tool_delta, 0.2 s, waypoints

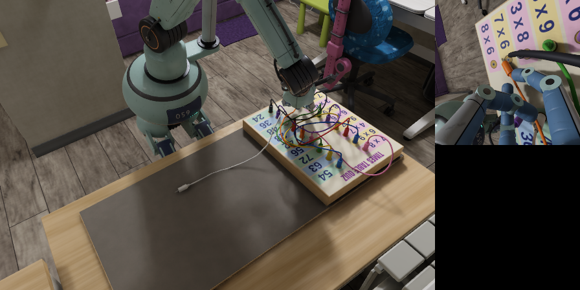R 213 689 836, 19 80 57, -25 60 -76, 24, tips 0 29 102, 13 8 147, -13 8 147. Base. Camera 780, -5 72 69, 100 7 0

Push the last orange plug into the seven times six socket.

R500500503491503505499t500500499i500500500m500500500 B500500500
